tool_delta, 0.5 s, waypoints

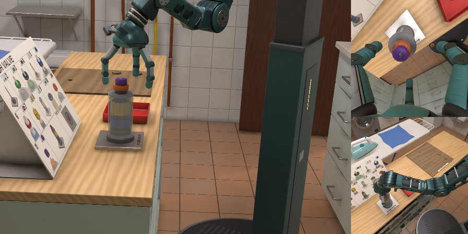R -106 426 1568, 0 100 0, 93 0 36, 120, tips 0 -69 152, 59 34 152, -59 34 153. Base. Camera 618, 1 32 95, 100 -4 0

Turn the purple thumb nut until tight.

R505476500500500478501t500501500i500500500m500500500 B500500500
